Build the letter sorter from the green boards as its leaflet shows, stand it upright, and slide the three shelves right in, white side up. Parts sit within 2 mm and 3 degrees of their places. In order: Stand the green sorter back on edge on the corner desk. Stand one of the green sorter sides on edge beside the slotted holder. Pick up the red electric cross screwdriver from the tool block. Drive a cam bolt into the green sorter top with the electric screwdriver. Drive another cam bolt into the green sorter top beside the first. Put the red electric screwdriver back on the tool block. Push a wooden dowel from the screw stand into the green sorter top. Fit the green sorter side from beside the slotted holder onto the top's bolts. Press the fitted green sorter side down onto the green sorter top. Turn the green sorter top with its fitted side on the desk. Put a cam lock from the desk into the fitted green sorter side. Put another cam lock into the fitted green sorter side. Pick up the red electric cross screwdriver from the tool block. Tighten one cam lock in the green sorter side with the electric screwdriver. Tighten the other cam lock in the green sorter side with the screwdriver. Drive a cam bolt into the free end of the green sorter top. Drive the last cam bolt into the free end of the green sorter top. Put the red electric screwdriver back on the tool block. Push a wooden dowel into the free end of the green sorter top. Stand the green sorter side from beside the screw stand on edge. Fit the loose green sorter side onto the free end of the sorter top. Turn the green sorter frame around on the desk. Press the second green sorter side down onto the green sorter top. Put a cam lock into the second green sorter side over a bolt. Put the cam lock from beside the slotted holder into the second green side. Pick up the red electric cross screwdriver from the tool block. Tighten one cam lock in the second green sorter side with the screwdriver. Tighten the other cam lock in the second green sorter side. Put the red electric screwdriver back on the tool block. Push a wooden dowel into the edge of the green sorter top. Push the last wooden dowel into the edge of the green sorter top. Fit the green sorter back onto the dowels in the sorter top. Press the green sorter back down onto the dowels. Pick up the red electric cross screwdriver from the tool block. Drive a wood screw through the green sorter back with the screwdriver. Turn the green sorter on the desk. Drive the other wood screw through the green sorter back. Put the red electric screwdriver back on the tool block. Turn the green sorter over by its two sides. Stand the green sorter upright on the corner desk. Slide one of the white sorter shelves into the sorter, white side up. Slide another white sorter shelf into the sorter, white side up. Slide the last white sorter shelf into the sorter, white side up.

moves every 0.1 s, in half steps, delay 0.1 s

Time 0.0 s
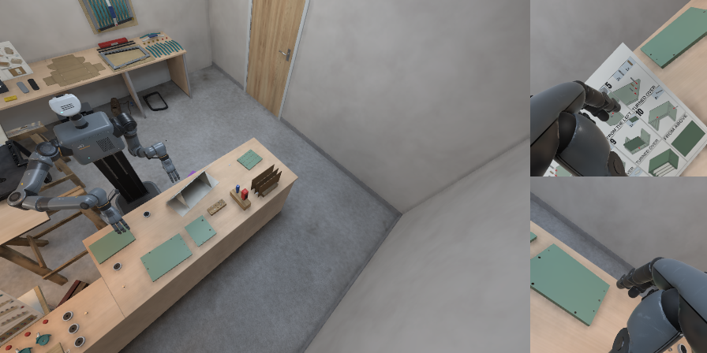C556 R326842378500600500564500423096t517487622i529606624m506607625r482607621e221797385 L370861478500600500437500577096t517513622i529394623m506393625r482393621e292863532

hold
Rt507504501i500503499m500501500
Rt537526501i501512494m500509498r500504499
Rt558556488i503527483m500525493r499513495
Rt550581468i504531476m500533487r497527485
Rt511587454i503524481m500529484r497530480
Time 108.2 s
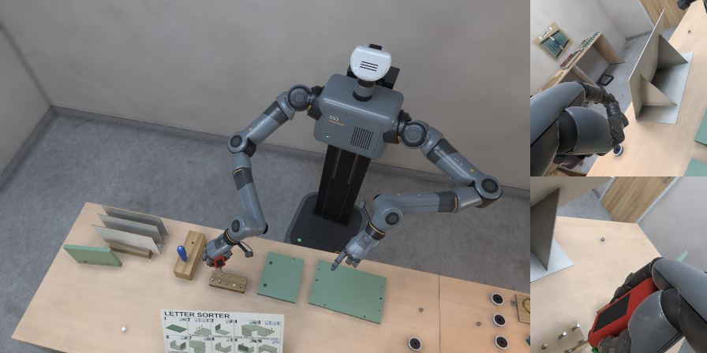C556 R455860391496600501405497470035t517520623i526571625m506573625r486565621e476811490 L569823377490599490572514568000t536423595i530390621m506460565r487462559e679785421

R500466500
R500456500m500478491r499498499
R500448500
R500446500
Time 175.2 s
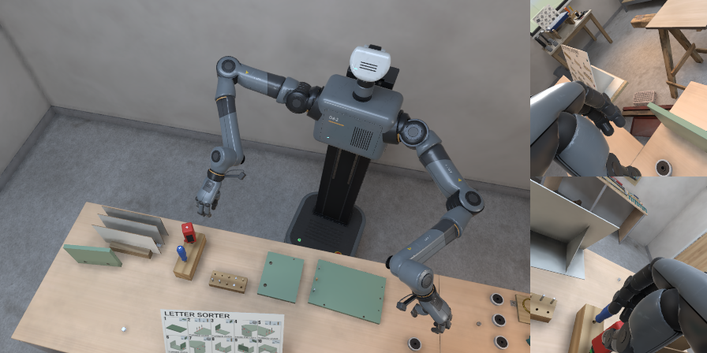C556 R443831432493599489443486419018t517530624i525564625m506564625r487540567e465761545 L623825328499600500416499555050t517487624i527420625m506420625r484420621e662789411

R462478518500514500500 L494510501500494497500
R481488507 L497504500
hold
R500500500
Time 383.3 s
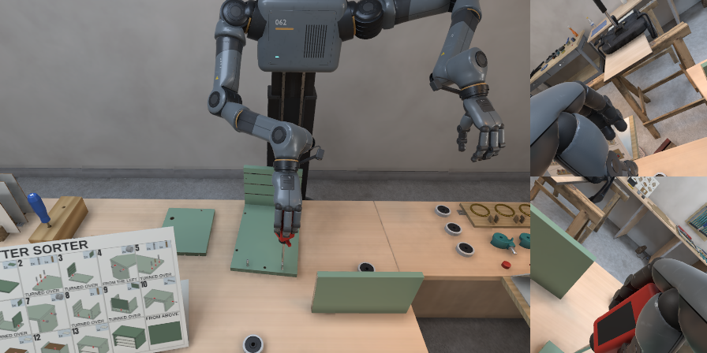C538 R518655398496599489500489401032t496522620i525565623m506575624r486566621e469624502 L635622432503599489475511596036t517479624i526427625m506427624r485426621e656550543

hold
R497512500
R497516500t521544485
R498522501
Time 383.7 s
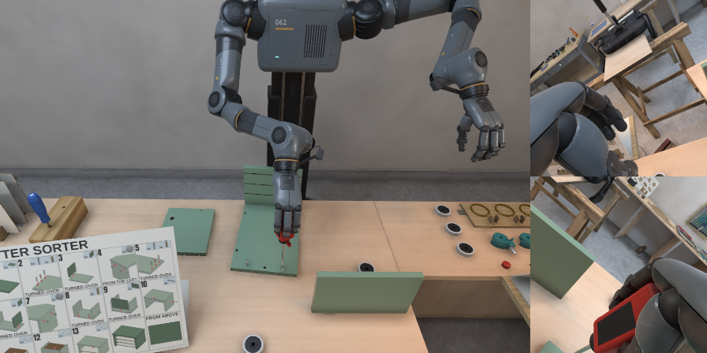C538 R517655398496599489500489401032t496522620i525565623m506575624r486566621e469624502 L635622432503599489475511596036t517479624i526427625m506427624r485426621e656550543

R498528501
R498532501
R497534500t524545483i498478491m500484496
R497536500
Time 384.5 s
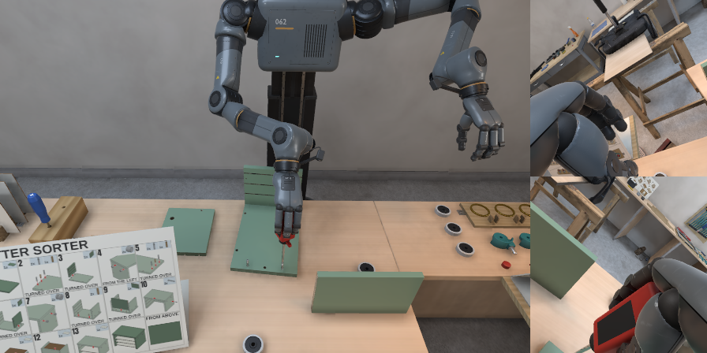C538 R518656398495599488500488401032t497522620i525565623m506575624r486566621e470624502 L635621433503599489475511596036t517479624i526427625m506427624r485426621e656550543

R494538499
R494538499
hold
R496538501
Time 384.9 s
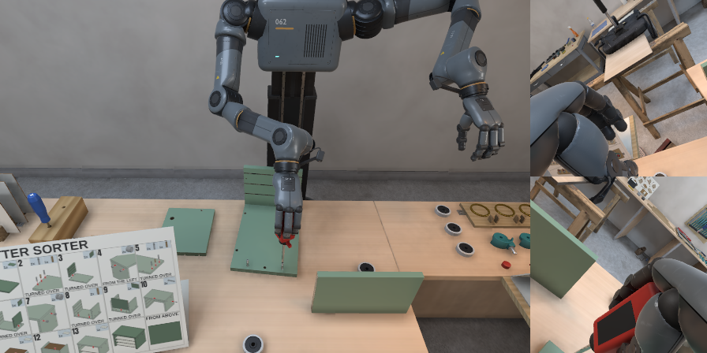C538 R518656398495599488501488401032t497522620i525565623m506575624r486566621e470624502 L635621433503599489475511596036t517479624i526427625m506427624r485426621e656550543

R497538500
R497538500
R494538499
R494538499
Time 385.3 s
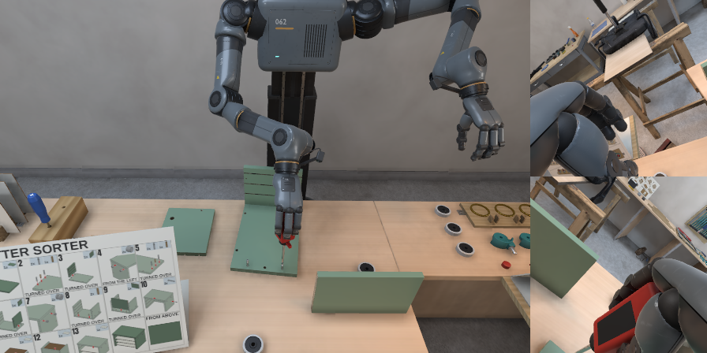C538 R518657398495599488501488401032t497522620i525565623m506575624r486566621e470624502 L635621433503599489475511596036t517479624i526427625m506427624r485426621e656550543

R494538499
R496540501
hold
hold
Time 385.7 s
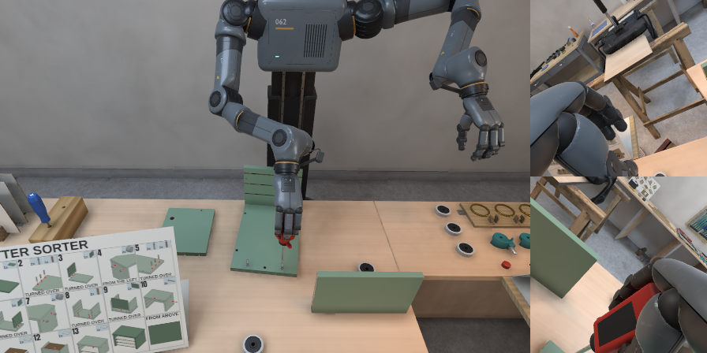C538 R518657398495599488502488401031t495522619i525564623m506576624r486566621e469624502 L636621433503599489475511596036t517479624i526427625m506427624r485426621e656550543

R494540499t525545483r500494498
hold
hold
hold
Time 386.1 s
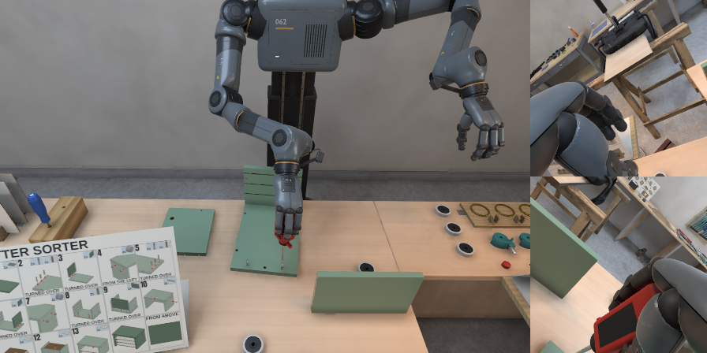C538 R518657398495599488502488401031t494522619i525563623m506575624r486566620e470624502 L636621433503599489475511596036t517479624i526427625m506427624r485426621e656550543

R494534502
R494526502
R496520501
R496512501
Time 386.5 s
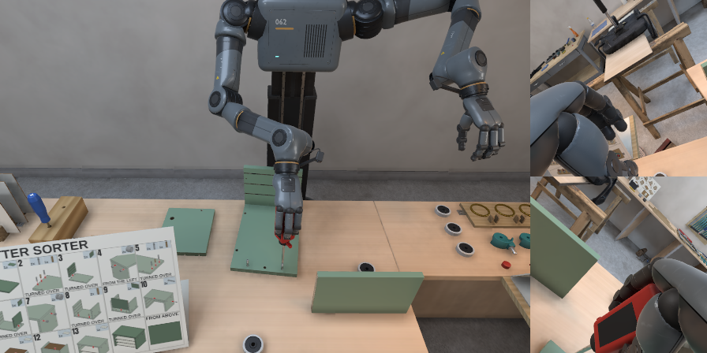C538 R518657398495599488502488401031t495522619i525564623m506575624r486566620e469624503 L636622433503599489475511596036t517479624i526427625m506427624r485426621e656550543

R497496502
R490478503
R463470508502506499500t519546482i498476490r500498500
R434472519500508500500t515546481i498473489r500501501
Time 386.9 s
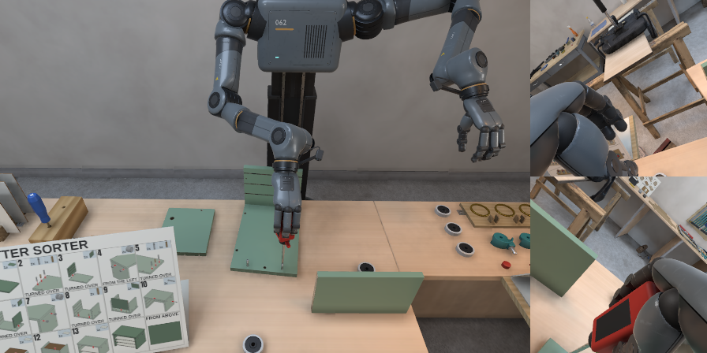C538 R516654399496599490499490400034t503521621i525568624m506575625r486563620e467624503 L635622432503599490475511596036t517479624i526427625m506427624r485426621e656550543

R408482529500510500500r500503501
R392488531499510498500
R387494530502510499500t515545482e433510545
R385494532503512500500t515544482r500499499e435504543
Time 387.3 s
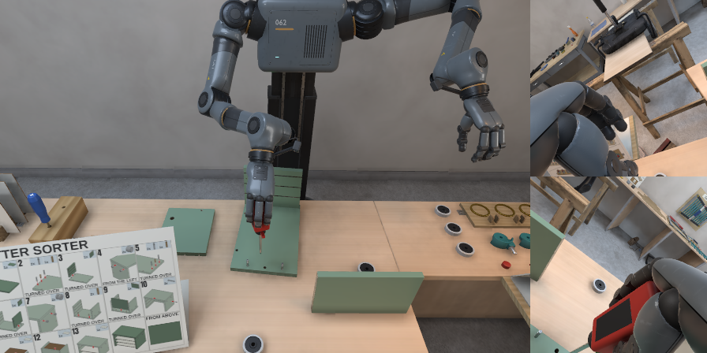C538 R495651405496599490492490401033t501522621i525567624m506576625r486566621e454628512 L635622432503599489475511596036t517479624i526427625m506427624r485426621e656550543

R385492532500512500500
R385494532500510500500t515544483i498474489r501496499
R388494532501510502500r501494499
R385494532501512502500
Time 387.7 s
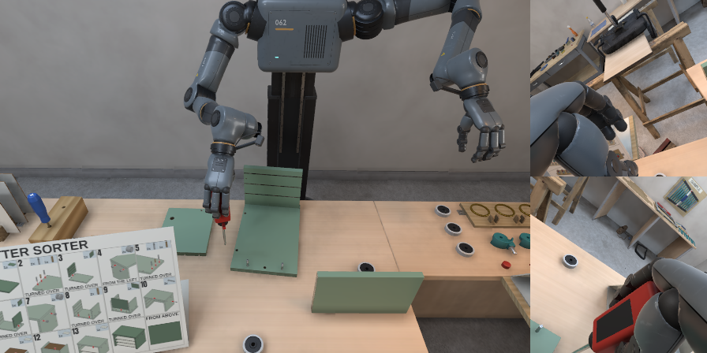C538 R473650410496600491485490402033t499522620i525567624m506576625r486566621e444628520 L635622432503599490475511596036t517479624i526427625m506427624r485426621e656550543

R385494532500512500500t515544483r500499499
R388494532500512500500r500501500
R386492533501512502500i498475490r500499500e456484542
R388492532501510502500t516543484i498476490r501493498
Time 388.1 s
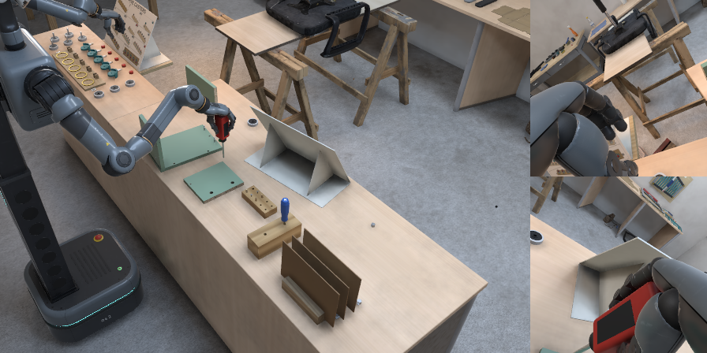C542 R460807661510600501590491542032t497523620i525566624m506576625r486567621e379784580 L331779798506599509441511420036t517479624i526427625m506427624r485426621e231707745

R547494391498510500500
R547494391500512500500r501496499
R545494390500512500500
R545492390498512500500
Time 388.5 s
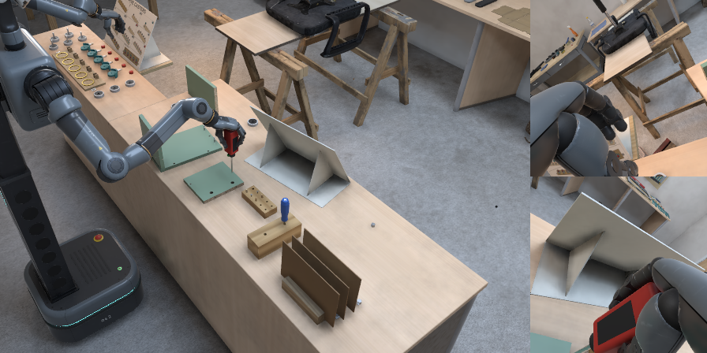C542 R471806637509600500594491534032t496522619i525565624m506576625r486566621e377781569 L331779798507599509441511420036t517479624i526427625m506427624r485426621e231707745

R545492390498512500500
R545494392500512500500
R545494390500510500500
R545492390498510500500
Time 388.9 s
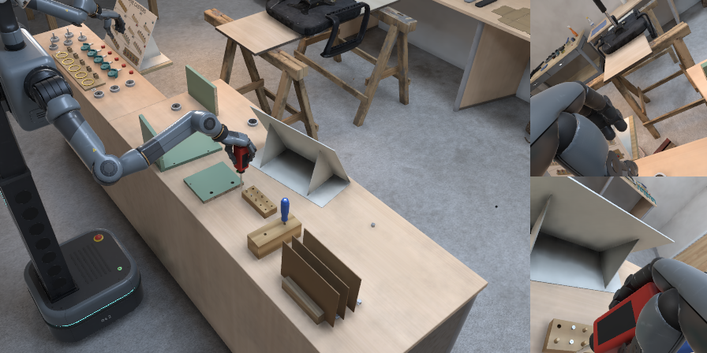C542 R482805610509600500596492525031t496523619i525565624m506576625r486566621e377775560 L331779798507599509441511420036t517479624i526427625m506427624r485426621e231707745

R545492390498512500500
R545492392500512500500e512470482
R545492392500512500500
R545492394498510498500
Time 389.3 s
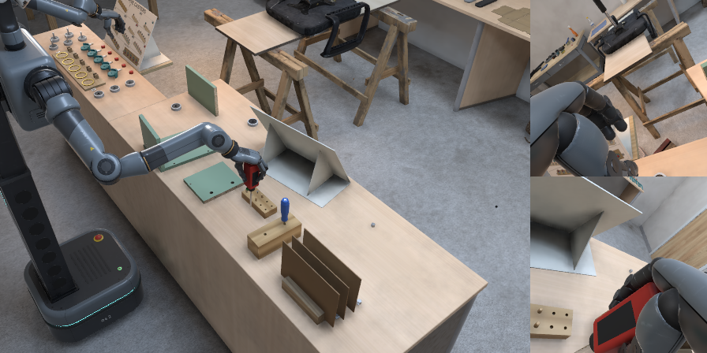C542 R493804586508600499598492517031t496523619i525565624m506576625r486566621e380769557 L331779798507599509441511420036t517479624i526427625m506427624r485426621e231707745

R541492400498510498500
R537492412498510500500
R527494434498508500500
R516496458
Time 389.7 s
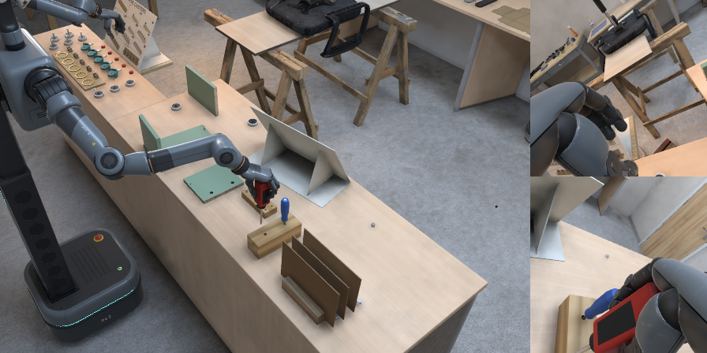C542 R502803567508600498599492510031t496523619i525565624m506576625r486566621e384765557 L331779798506599509441511420036t517479624i526427625m506427624r485426621e231707745

R508496480
hold
R498496502
Rt516543484
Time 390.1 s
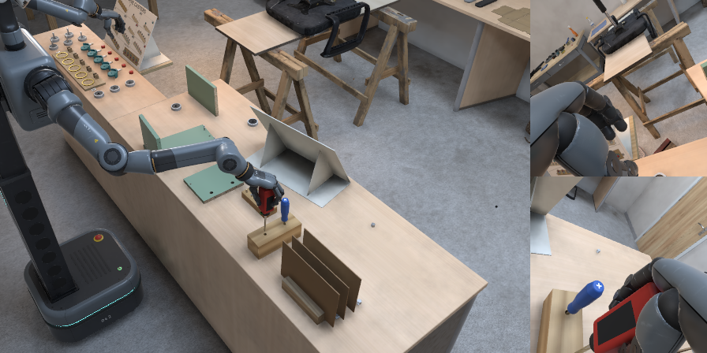C542 R504802561508600498599492509031t496523619i525565624m506576625r486566621e386762558 L331779798506599509441511420036t517479624i526427625m506427624r485426621e231707745

hold
hold
R498498502
hold
